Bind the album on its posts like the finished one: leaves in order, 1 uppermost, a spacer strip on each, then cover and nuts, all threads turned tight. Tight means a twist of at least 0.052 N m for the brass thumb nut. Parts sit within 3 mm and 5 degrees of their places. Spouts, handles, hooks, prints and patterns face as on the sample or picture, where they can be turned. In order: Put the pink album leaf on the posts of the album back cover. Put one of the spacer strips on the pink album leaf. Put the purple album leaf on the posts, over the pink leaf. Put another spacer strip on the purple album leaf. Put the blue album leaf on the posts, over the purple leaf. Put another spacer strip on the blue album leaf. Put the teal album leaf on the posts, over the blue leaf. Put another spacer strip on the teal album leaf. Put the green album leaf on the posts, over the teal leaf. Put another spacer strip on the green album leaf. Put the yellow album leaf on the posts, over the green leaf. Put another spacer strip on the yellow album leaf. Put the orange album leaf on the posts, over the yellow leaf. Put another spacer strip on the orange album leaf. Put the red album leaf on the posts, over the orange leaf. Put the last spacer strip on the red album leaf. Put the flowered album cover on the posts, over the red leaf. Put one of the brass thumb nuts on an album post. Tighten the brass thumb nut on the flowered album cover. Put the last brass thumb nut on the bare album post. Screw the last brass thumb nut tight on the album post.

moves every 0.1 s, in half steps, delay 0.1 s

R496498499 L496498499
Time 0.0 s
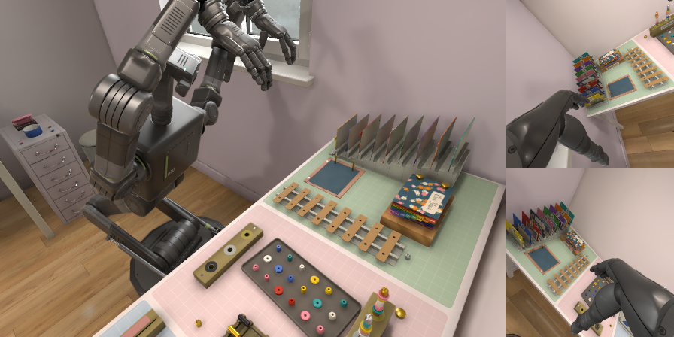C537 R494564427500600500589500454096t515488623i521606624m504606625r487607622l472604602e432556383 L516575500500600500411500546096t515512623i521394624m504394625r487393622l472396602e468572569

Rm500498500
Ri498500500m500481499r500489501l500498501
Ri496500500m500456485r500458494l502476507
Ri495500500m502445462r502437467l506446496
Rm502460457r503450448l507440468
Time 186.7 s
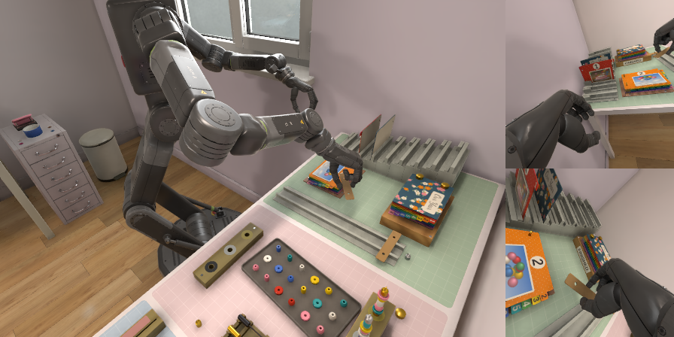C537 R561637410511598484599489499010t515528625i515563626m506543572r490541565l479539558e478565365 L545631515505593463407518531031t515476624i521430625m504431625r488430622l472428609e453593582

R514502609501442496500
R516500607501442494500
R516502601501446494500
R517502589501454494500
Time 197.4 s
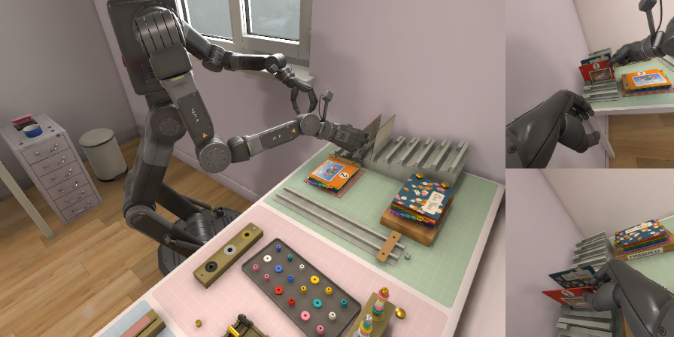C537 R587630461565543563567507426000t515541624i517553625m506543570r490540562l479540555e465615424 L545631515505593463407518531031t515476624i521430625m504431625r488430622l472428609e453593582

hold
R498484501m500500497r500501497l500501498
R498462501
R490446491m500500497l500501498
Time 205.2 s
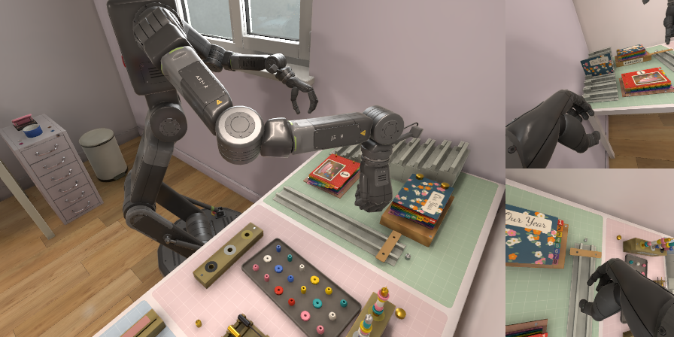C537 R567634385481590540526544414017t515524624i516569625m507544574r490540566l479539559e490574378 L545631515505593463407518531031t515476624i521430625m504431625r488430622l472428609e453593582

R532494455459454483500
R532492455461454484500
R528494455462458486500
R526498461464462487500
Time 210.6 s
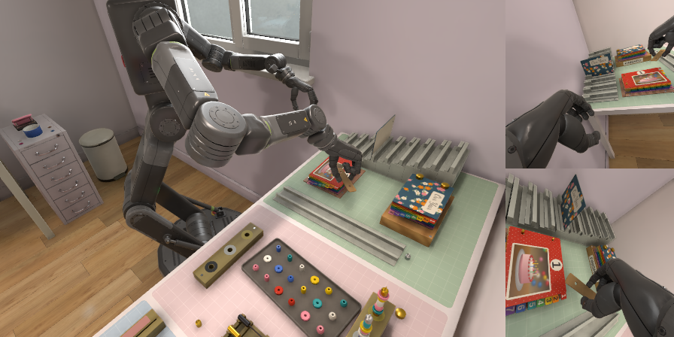C537 R562637417508598483598495517009t514530624i515564625m506544572r490540564l479539558e480567367 L545631515505593463407518531031t515476624i521430625m504431625r488430622l472428609e453593582

R515500603500444500500
R514500592500450500500
R514502582502454499500
R519506571500462498500
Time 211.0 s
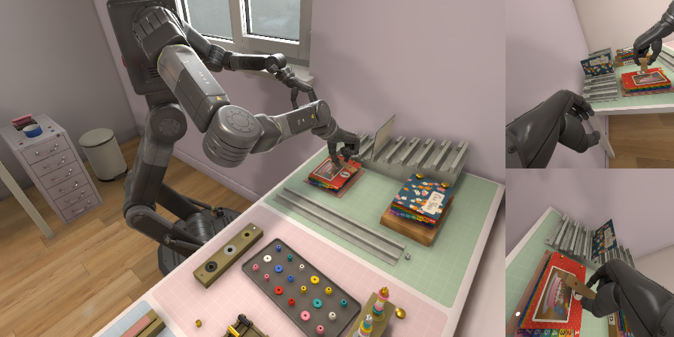C537 R565638438513598488584495554009t514530625i515564625m506544572r490540564l479539558e487572374 L545631515505593463407518531031t515476624i521430625m504431625r488430622l472428609e453593582

R525510562500470500500
R528512552500478500500
R528514542500484500500
R522510528500490500500
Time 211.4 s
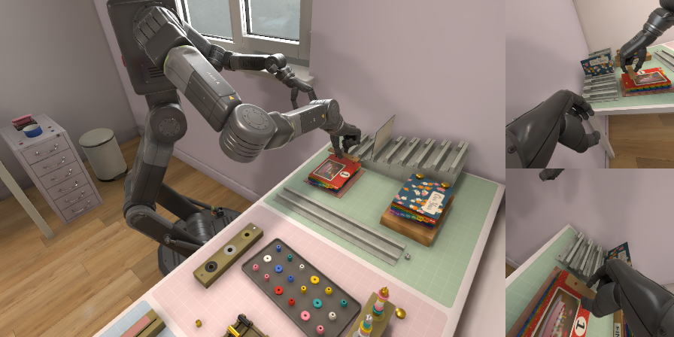C537 R570640451516598491570495571009t514530625i515564625m506544572r490540564l479539558e494576382 L545631515505593463407518531031t515476624i521430625m504431625r488430622l472428609e453593582

R511502515
hold
hold
hold
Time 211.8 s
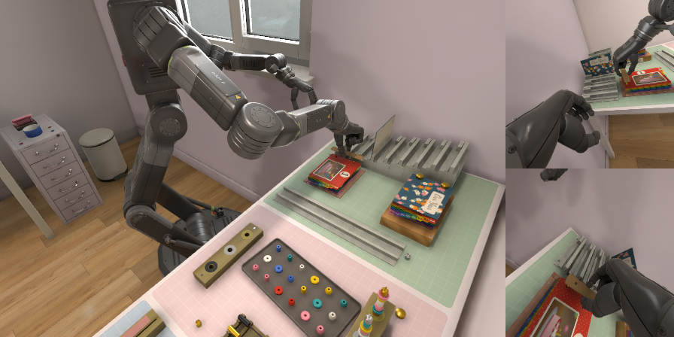C537 R573642455516598492567495574009t514530625i515564625m506544572r490540564l479539558e497577386 L545631515505593463407518531031t515476624i521430625m504431625r488430622l472428609e453593582

hold
hold
hold
R496512501502504499500
R496524501505506497500
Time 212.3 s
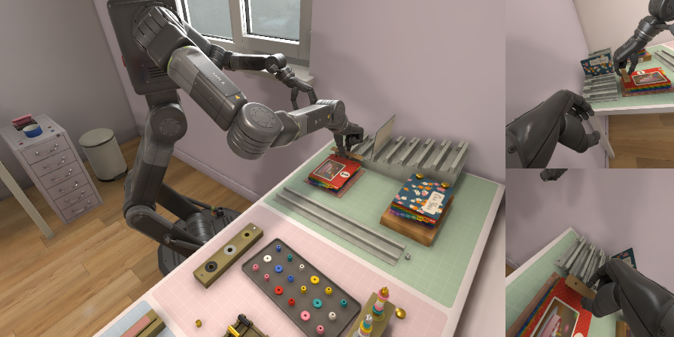C537 R573642455516598492567495574009t514530625i515564625m506544572r490540564l479539558e497577386 L545631515505593463407518531031t515476624i521430625m504431625r488430622l472428609e453593582

R496526501503506497500
R498516500i500499500
R498506501t500501500
R498502501t500499500i500501500
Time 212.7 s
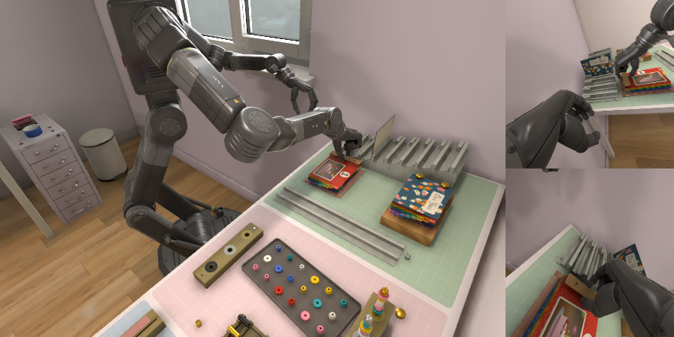C537 R573647455517598493569493572009t514530625i515565626m506544572r490540564l479539558e495580387 L545631515505593463407518531031t515476624i521430625m504431625r488430622l472428609e453593582

Rt500498500i500501500
Rt500497500i500502500
Rt500496500i500503500
Rt500494500i500504500
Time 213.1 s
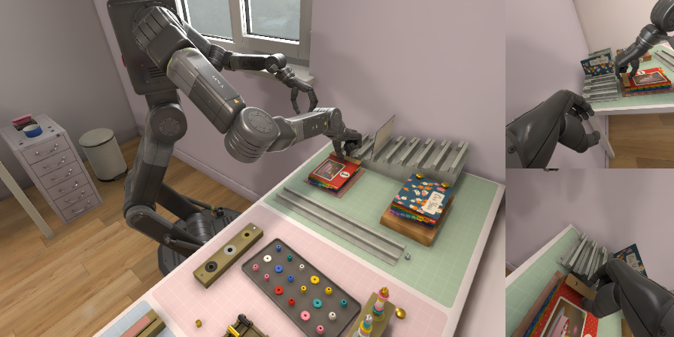C537 R573647455517598493569493572011t514528624i515566626m506544572r490540564l479539558e495580387 L545631515505593463407518531031t515476624i521430625m504431625r488430622l472428609e453593582

hold
Rt501495501i500501500
hold
Rt501496501
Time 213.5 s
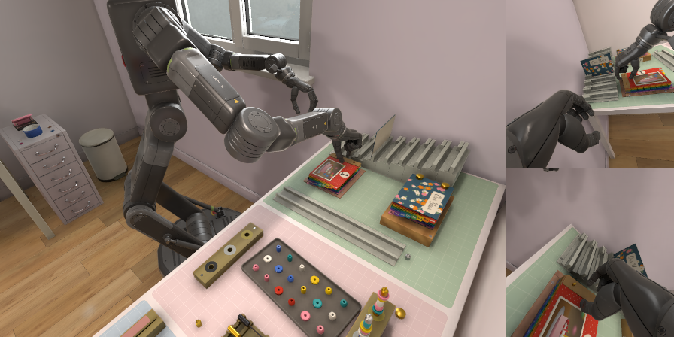C537 R573647455517598493569493572017t514524624i516569626m506544572r490540564l479539558e495580387 L545631515505593463407518531031t515476624i521430625m504431625r488430622l472428609e453593582

Rt501497500
Rt501497500
hold
hold
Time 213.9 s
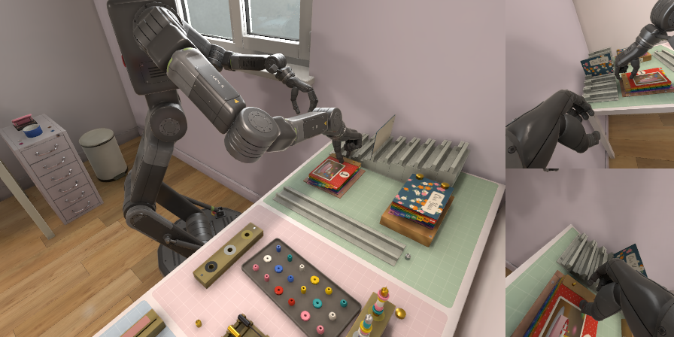C537 R573647455517598493569493572018t514523624i516569626m506544572r490540564l479539558e495580387 L545631515505593463407518531031t515476624i521430625m504431625r488430622l472428609e453593582

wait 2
Rt501499500
hold
Ri499499500m500500502r500500502l500500502
R498486501t501504500i500495500
R498466500502502499500t501505500i500495500
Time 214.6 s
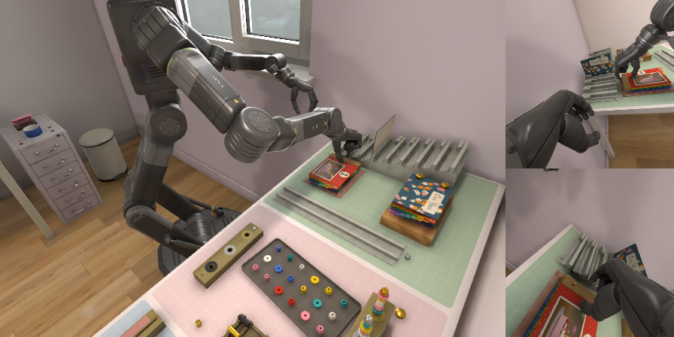C537 R573647455517598493569493572018t514523624i515569626m506544572r490540565l478539558e495580387 L545631515505593463407518531031t515476624i521430625m504431625r488430622l472428609e453593582

R499456498508508500500
R496464491516514500500t500501500i500498499
R493472486524522502500t500501500i500498499m500500499r500500499l501500499
R493472480531528502500t500502500i499500500m500500501r501500500l501500500
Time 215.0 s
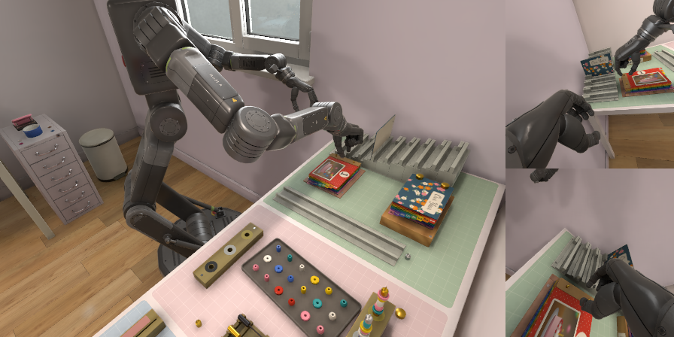C537 R572641454517599498573489568011t515527624i516564625m506544574r490540566l478539560e494578384 L545631515505593463407518531031t515476624i521430625m504431625r488430622l472428609e453593582

R492468475536536503500t500501500i500499500m500499500r500500499l500500499
R490466473541540502500i500499500m500500499l500500499
R492466473545542503500t500501500i500501500m499500500r499500500l500500501
R494468474545542503500m500500501r500500501l500500501
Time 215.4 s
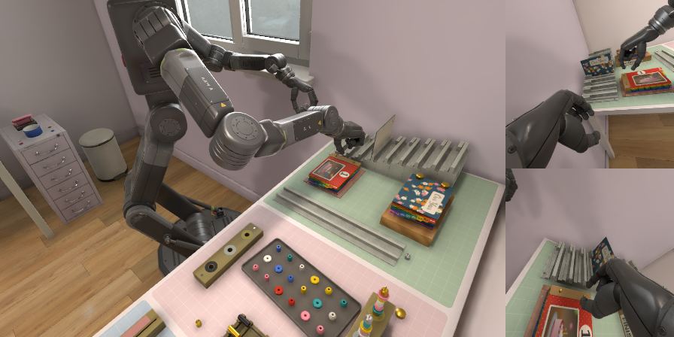C537 R571635450517597518586477545009t515528624i516563625m506543574r490540565l478539559e486579378 L545631515505593463407518531031t515476624i521430625m504431625r488430622l472428609e453593582

R499470479545544503500m500500501
R506474485545544503500
R515480491545544503500e456556526
R522484495545542501500
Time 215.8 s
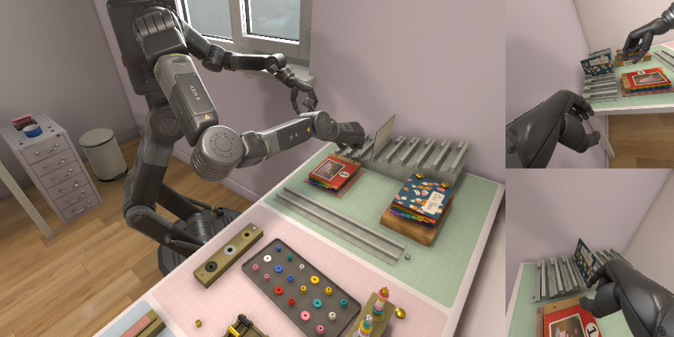C537 R572629446523588541595471509009t516529624i515564625m506543574r490540566l478539560e476585376 L545631515505593463407518531031t515476624i521430625m504431625r488430622l472428609e453593582

R527488499547544502500
R529490499545544503500
R529490501545544503500
R529488501545542503500
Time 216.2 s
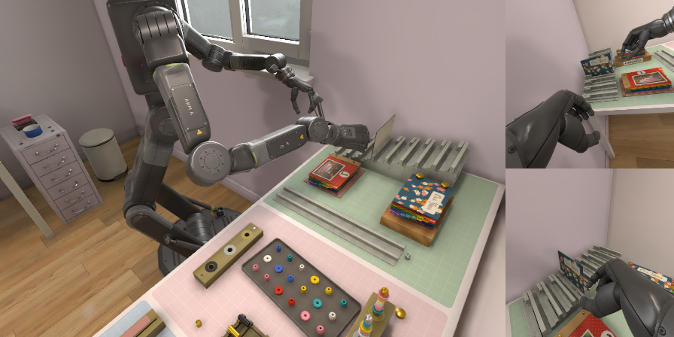C537 R578626446537573558593476471009t516529624i515564625m506543574r490540566l478539560e468599387 L545631515505593463407518531031t515476624i521430625m504431625r488430622l472428609e453593582

R526488503543542503500
R526488503541540502500
R521490505537536501500
R517492504531530502500
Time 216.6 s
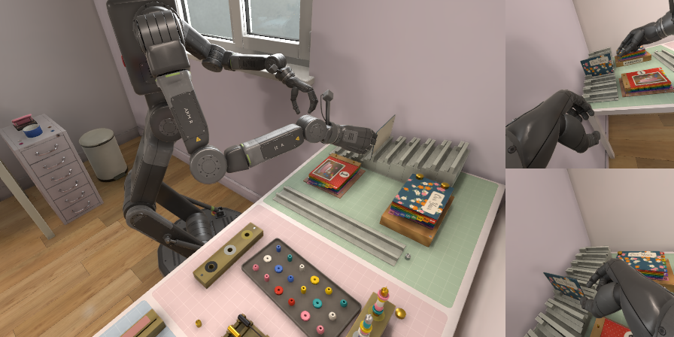C537 R584624446553554565580492441009t516529624i515564625m506543574r490540566l478539560e464611407 L545631515505593463407518531031t515476624i521430625m504431625r488430622l472428609e453593581

R514492503522524502500e501516562
R510494502516518500500e505508538
R506496501510510501500
hold
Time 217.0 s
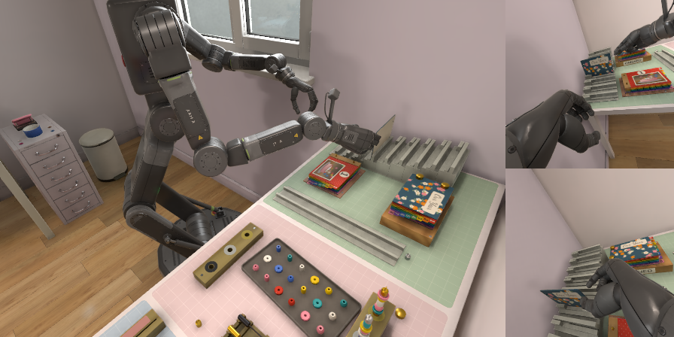C537 R588622447564544563568505427009t516529624i515564625m506543574r490540566l478539560e464615420 L545631515505593463407518531031t515476624i521430625m504431625r488430622l472428609e453593581

hold
hold
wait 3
R508502508
R518508517
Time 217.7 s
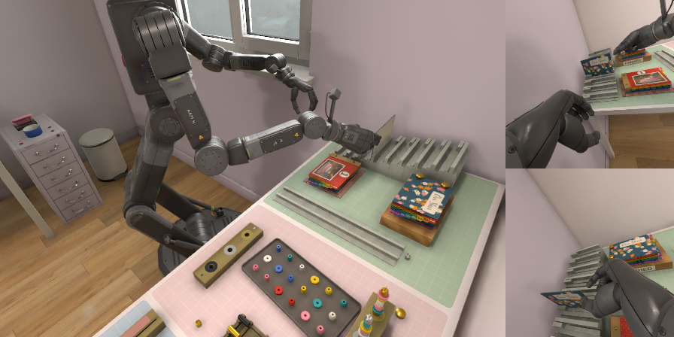C537 R589622447565543563567507426009t516529624i515564625m506543574r490540566l478539560e464615421 L545631515505593463407518531031t515476624i521430625m504431625r488430622l472428609e453593582

R525512525502500500500e525496515
R527514525e528494505
R525514523e527492507
R520510519e521494514
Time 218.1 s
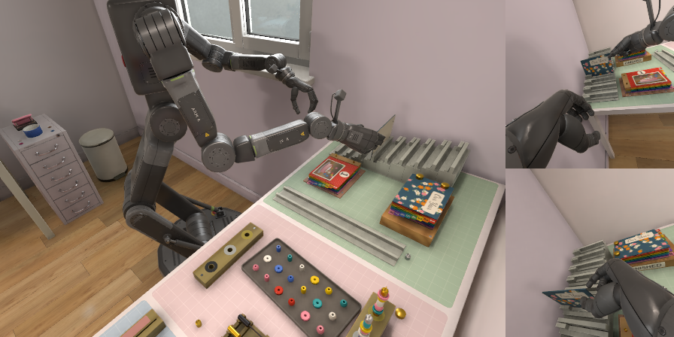C537 R594625452565542564567507427009t516529624i515564625m506543574r490540566l478539560e469614423 L545631515505593463407518531031t515476624i521430625m504431625r488430622l472428609e453593582

R509504513
R503500505
hold
Rt500502500i500498500
Rt499505500i500496500
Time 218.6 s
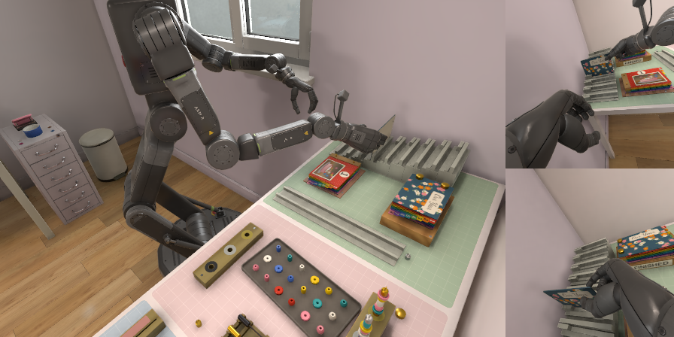C537 R596627454565542564567508426009t516529624i515564625m506543574r490540566l478539560e472613425 L545631515505593463407518531031t515476624i521430625m504431625r488430622l472428609e453593582

Ri500496500
Rt499504500i500495500
Rt500504500i500495500
Rt500504500i500495500
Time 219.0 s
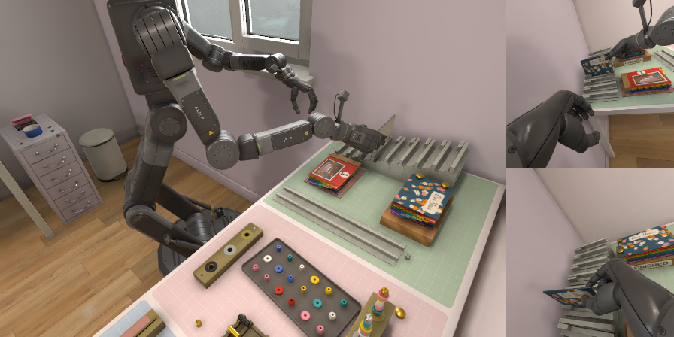C537 R596627454565542563567508426002t515534624i516560625m506543574r490540566l478539560e472613425 L545631515505593463407518531031t515476624i521430625m504431625r488430622l472428609e453593582

Rt500504500i500495500
Rt500504500i500495500
Rt500504500i500495500
Rt500502500i500497500
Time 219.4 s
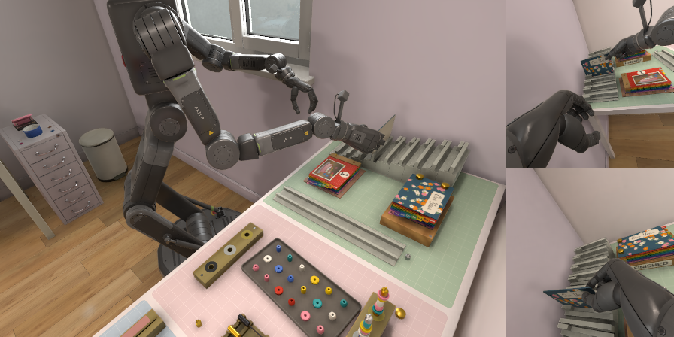C537 R596627454565542563567508426000t515538624i516554626m506543574r490540566l478539560e472613425 L545631515505593463407518531031t515476624i521430625m504431625r488430622l472428609e453593582

Rt501504498i501494498m500500499r500500499l501500499
Rt501509496i502491496m500500497r500500497l501500497
Rt501512495i502489495
Rm500500497r500500497l501500497
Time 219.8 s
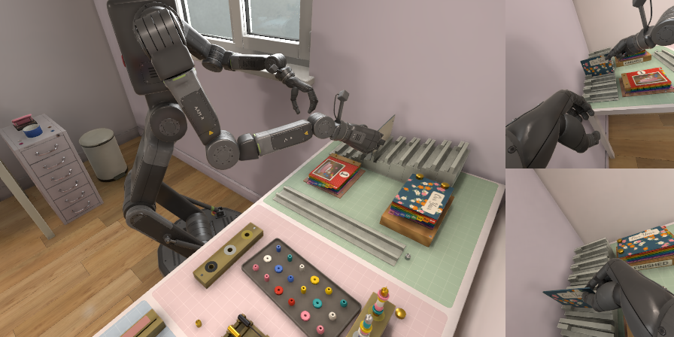C537 R596627454565542563567508426000t515539624i517552626m506543573r490540565l479539559e472613425 L545631515505593463407518531031t515476624i521430625m504431625r488430622l472428609e453593582

Rm500500497r500500497l501500497
Rm500500497r500500497
Rm500500497r500500497l500500498
Rm500500497r500500497l500500498
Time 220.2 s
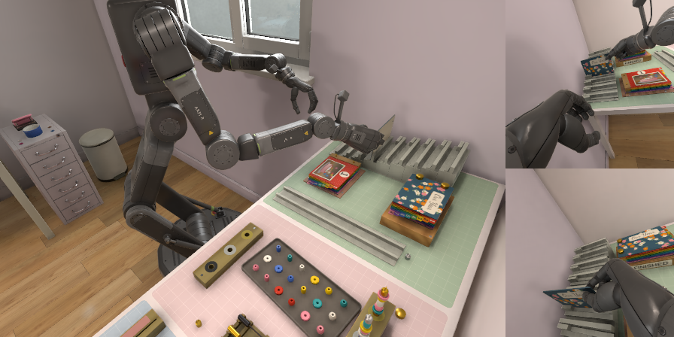C537 R596627454565542563567508426000t515540624i517552625m506544569r490540561l479539555e472613425 L545631515505593463407518531031t515476624i521430625m504431625r488430622l472428609e453593582

R498484500
R496462499m500500497r500501498l500501498
R484452483
R459464459
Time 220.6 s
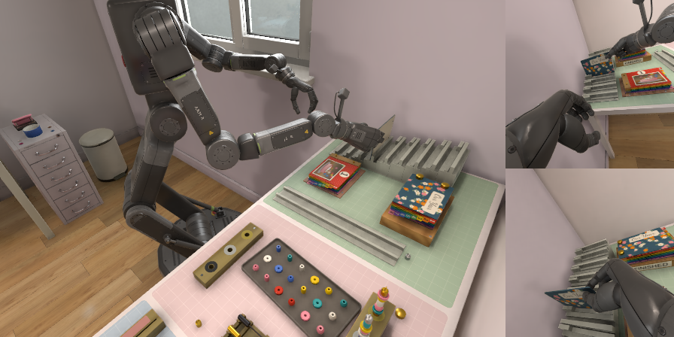C537 R596624454565542563567508426000t515540624i517552625m506544566r490540558l479540553e472613425 L545631515505593463407518531031t515476624i521430625m504431625r488430622l472428609e453593582

R436482436t502510497m500501498r499501499l500501499
R423490423e429500420
R420496418e423492414
R420498418r500502499l500501499e420484418
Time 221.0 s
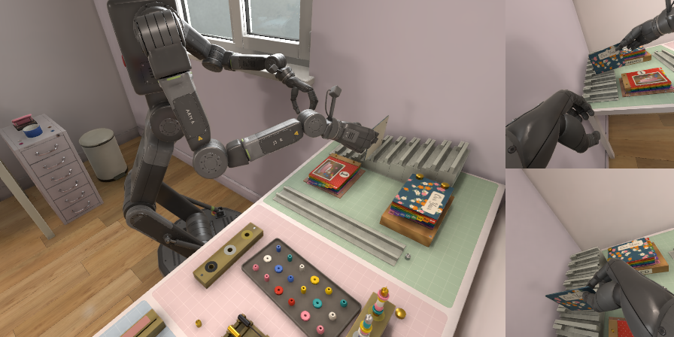C537 R585619442565543563567507426000t515540624i517552625m506545563r490541557l478541551e462614414 L545631515505593463407518531031t515476624i521430625m504431625r488430622l472428609e453593582

R420498416502500500500e417476421
R420498418505500505500e419468422
R432500433511502513500e439462425
R454502461520502526500e475464438
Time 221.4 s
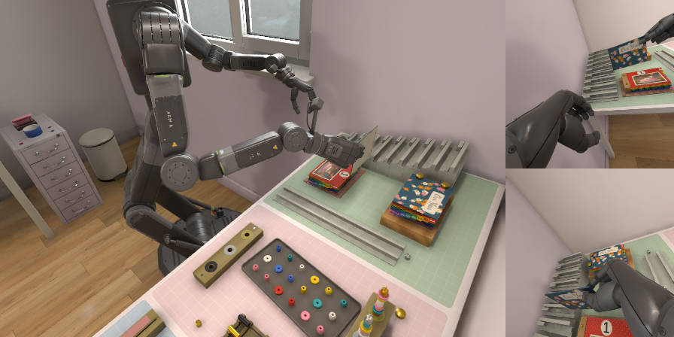C537 R570619425564543564567509426000t515540624i517552625m506545563r490543556l478542550e446609397 L545631515505593463407518531031t515476624i521430625m504431625r488430622l472428609e453593582

R477504486530504537500
R486506497538504545500
R491506502542504548500
R489506503541504550500
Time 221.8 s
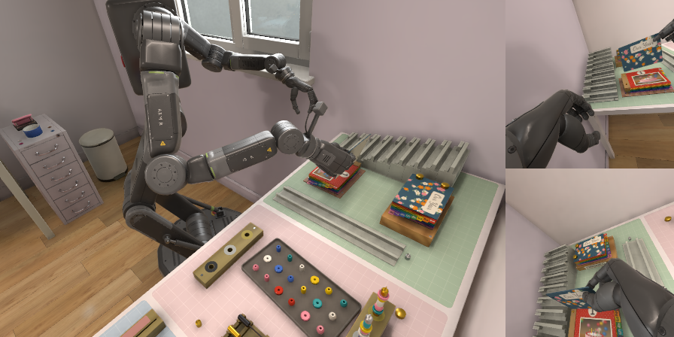C537 R563621420556544571560538429000t515540624i517552625m506545563r490543556l478542550e445603387 L545631514505593463407518531031t515476624i521430625m504431625r488430622l472428609e453593582

R489508503539504549500
R489506503539504549500
R489508503541504550500
R487508503541504550500
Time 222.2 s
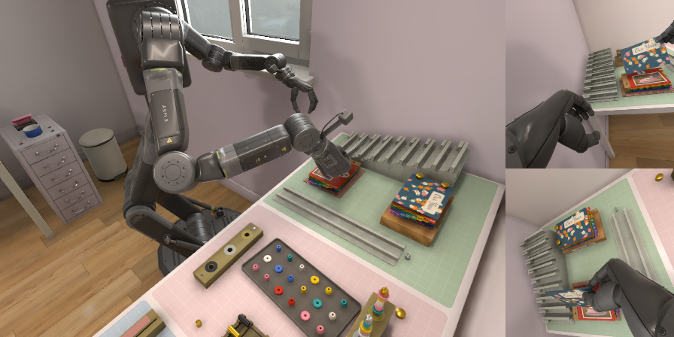C537 R560622420544539581538573444000t515540624i517552625m506545563r490543556l478542550e453599383 L545631515505593463407518531031t515476624i521430625m504431625r488430622l472428609e453593582

R487510503541504550500
R487508503539504549500
R489510503538502547500
R489510503536502544500
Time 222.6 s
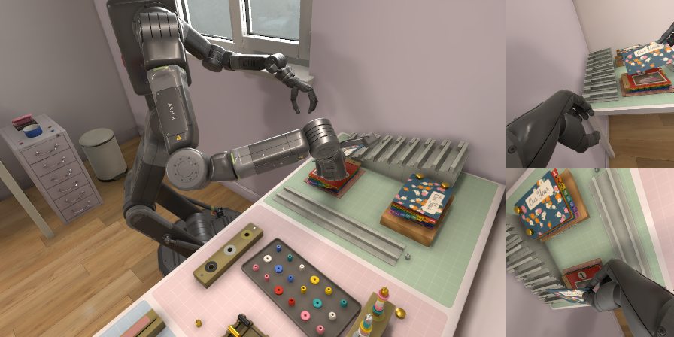C537 R558624421535529589506594467000t515540624i517552625m506545563r490543556l478542550e461597382 L545631515505593463407518531031t515476624i521430625m504431625r488430622l472428609e453593582

R494518507533504541500
R501528511528504536500
R507536514522502526500
R509536515518502519500
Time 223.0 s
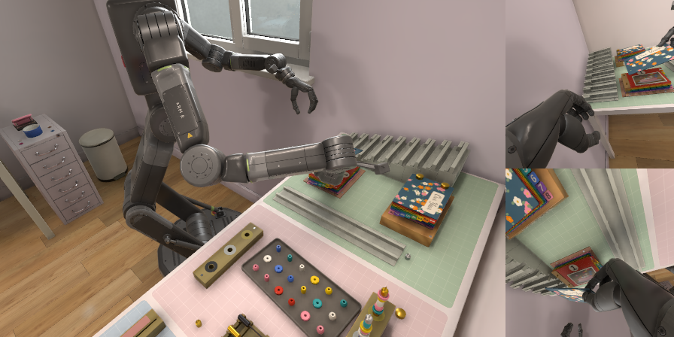C537 R557628422530517594477597490000t515540624i517552625m506545563r490543556l478542550e469597385 L545631515505593463407518531031t515476624i521430625m504431625r488430622l472428609e453593582

R505524512511500513500
R502510507
hold
R498498501
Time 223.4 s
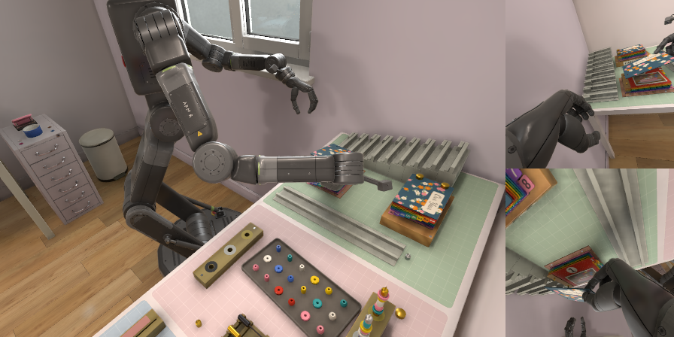C537 R558633424529511595467595499000t515540624i517552625m506545563r490543556l478542550e474598389 L545631515505593463407518531031t515476624i521430625m504431625r488430622l472428609e453593582

hold
hold
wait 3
R501512504497498497500
R504526507493496496500
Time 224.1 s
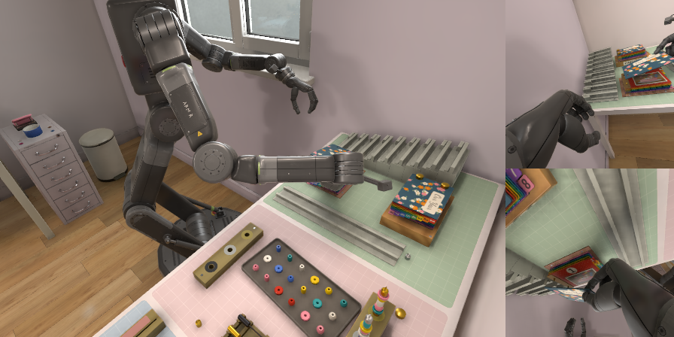C537 R558633424529512595468595498000t515540624i517552625m506545563r490543556l478542550e474598389 L545631515505593463407518531031t515476624i521430625m504431625r488430622l472428609e453593582

R504528509
R501518504497500497500t502512496
R500514502
R498514501
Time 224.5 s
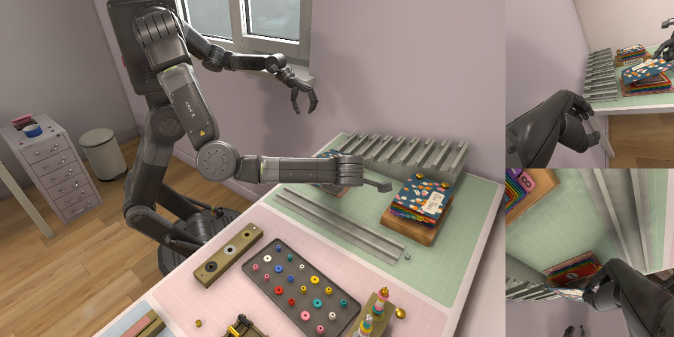C537 R559639425528514595470595495000t515540624i517552625m506545563r490543556l478542550e475598390 L545631515505593463407518531031t515476624i521430625m504431625r488430622l472428609e453593582

R498514501
R498514501502500499500
R498514501505500495500
R498514501508500492500
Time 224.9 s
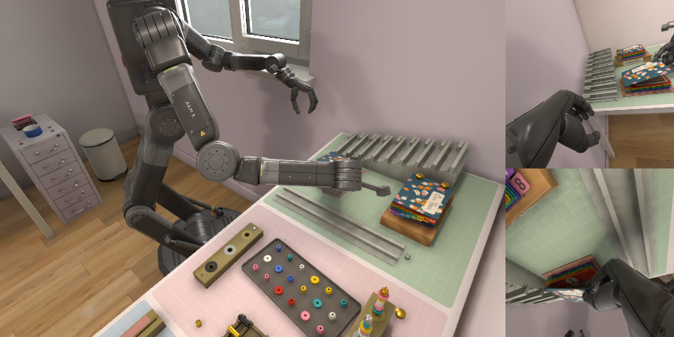C537 R559642425528514595470595495000t515540624i517552625m506545563r490543556l478542550e475599391 L545631515505593463407518531031t515476624i521430625m504431625r488430622l472428609e453593582

R496508499506500493500
R496502499
hold
hold
